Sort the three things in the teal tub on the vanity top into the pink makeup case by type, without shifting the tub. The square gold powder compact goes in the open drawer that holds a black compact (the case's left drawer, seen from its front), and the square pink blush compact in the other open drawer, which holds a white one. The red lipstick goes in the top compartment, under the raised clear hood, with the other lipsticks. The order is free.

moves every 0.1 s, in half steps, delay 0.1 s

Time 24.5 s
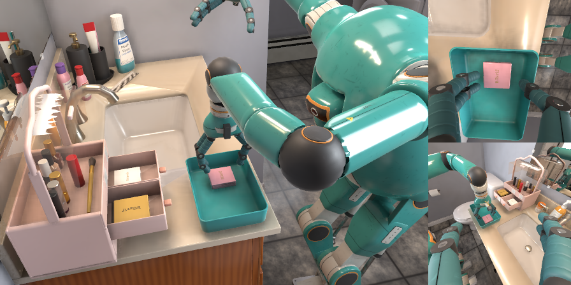C536 R502581490467548419406492533126t500425646i512574647m488574647e552578601 L499646429498600502598502518067t500543645i512458647m488458646e530588359

L497530501
L500526500
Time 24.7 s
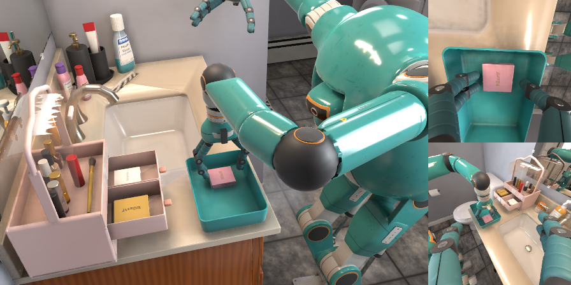C536 R502581490467548419406492533126t500425646i512574647m488574647e552578601 L499650429500600500598500518068t500543645i512458646m488458646e529590361

L500522500
L500512500
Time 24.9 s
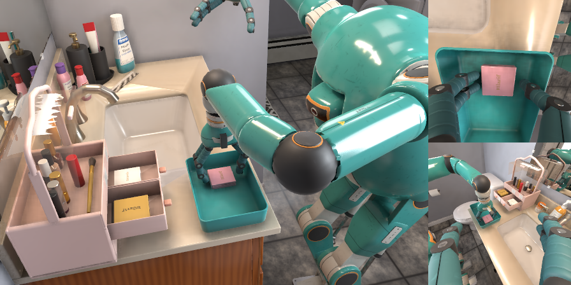C536 R502581490467548419406492533126t500425646i512574647m488574647e552578601 L499653429500600500598500518069t500543645i512457647m488457647e529591361

L500504500
hold
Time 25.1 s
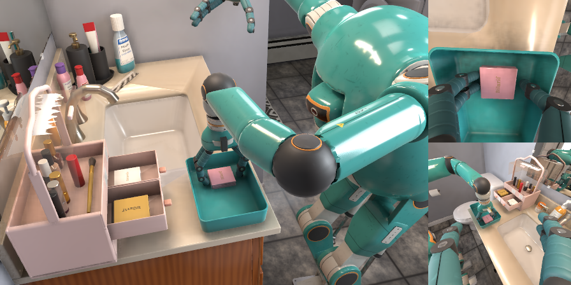C536 R502581490467548419406492533126t500425646i512574647m488574647e552578601 L499654429500600500598500518069t500543645i512457647m488457647e529592360

hold
L500502500
Lt500496500i500504500m500504500
L500502500t500495500i500505500m500505500
Lt500495500i500505500
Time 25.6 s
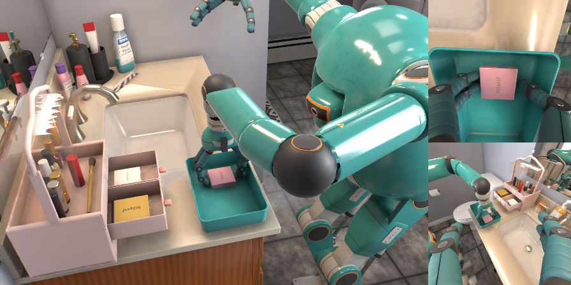C536 R502581490467548419406492533126t500425646i512574647m488574647e552578601 L499654429500600500598500518068t500543645i512458647m488457647e529592360

Lt500495500i500505500m500505500
Lt500495500i500505500m500505500
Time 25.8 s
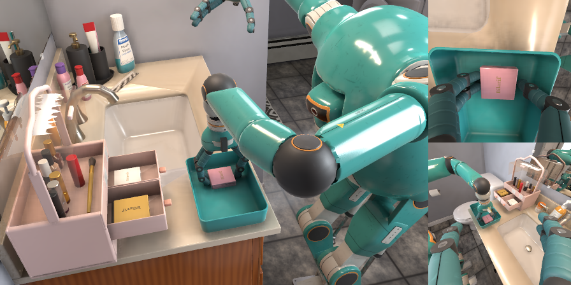C536 R502581490467548419406492533126t500425646i512574647m488574647e552578601 L499655429499600500598501518062t500539645i512461647m488460646e529592360

Lt500495500i500505500m500505500
Lt500501500i500501500m500505500
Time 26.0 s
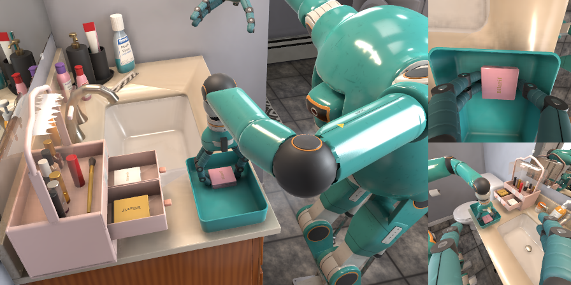C536 R502581490467548419406492533126t500425646i512574647m488574647e552578601 L499654429500600500598500518057t500537646i512463647m488463647e529592360

Lt500497500i500502500m500502500
Lt500494499i500504499m500504499
Lt500489498i500507499m500506499
L500500500
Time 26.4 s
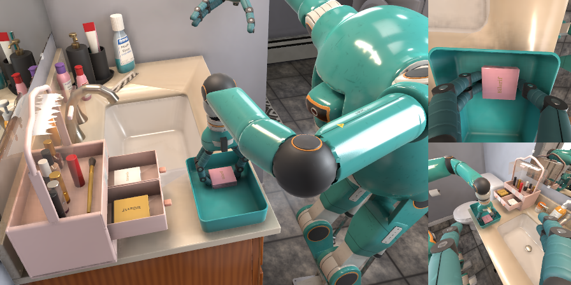C536 R502581490467548419406492533126t500425646i512574647m488574647e552578601 L499654429500600500598500518057t500538646i512463647m488463647e529592360

L500484500i500507499m500506499e499484502
L500462500500498500500m500507499
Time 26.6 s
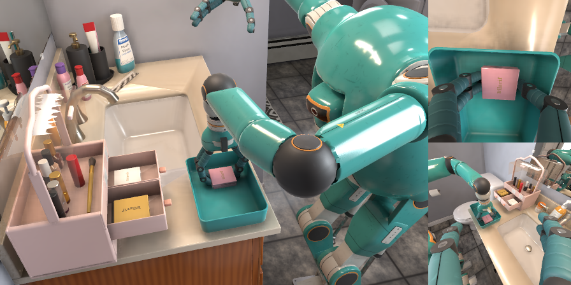C536 R502581490467548419406492533126t500425646i512574647m488574647e552578601 L499654429500600500598500518055t500536645i512464646m488464646e529592360

L498442499500488504500
L495432497501478510500
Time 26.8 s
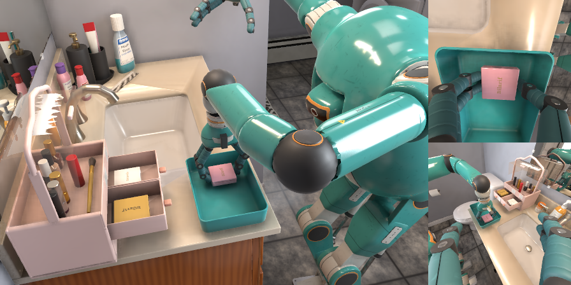C536 R502581490467548419406492533126t500425646i512574647m488574647e552578601 L499651429500600500598500519055t500536645i512464646m488464646e529589360

L489436496503468515500
L487444495503460518500
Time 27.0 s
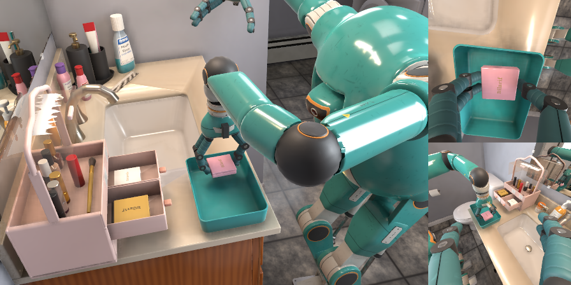C536 R502581490467548419406492533126t500425646i512574647m488574647e552578601 L498643429496600500596504527055t500536645i512464646m488464646e530585360

L485448494502454520500
L484450496502454520500
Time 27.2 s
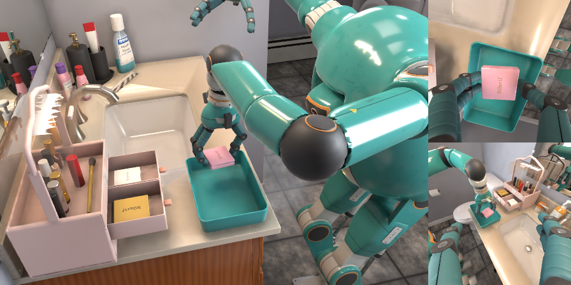C536 R502581490467548419406492533126t500425646i512574647m488574647e552578601 L496637428489599501591510541055t500536645i512464646m488464646e532582359

L480454495503454518500
L472460493502454517500
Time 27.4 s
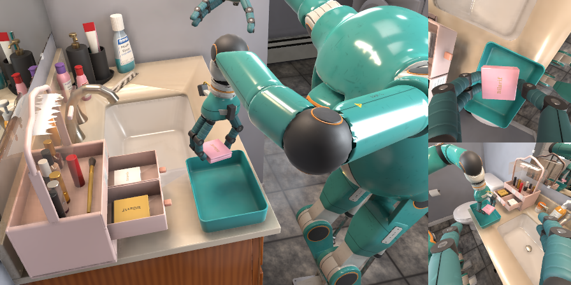C536 R502581490467548419406492533126t500425646i512574647m488574647e552578601 L494632428481598499581516556055t500536645i512464646m488464646e532579359

L462468490501452514500e494478515
L451476488501450510500e489478524
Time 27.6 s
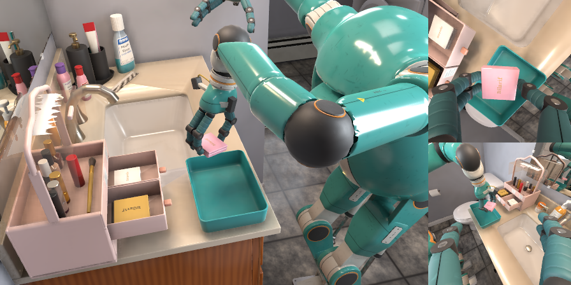C536 R502581490467548419406492533126t500425646i512574647m488574647e552578601 L491627427475597496569520570055t500536645i512464646m488464646e532576359

L439488486500450504500
L428496484499452502500
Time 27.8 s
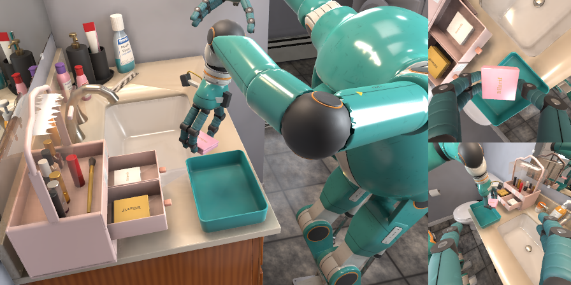C536 R502581490467548419406492533126t500425646i512574647m488574647e552578601 L486624425473596491553523582055t500536645i512464646m488464646e531574362

L423504481498450499500
L422504483498450499500
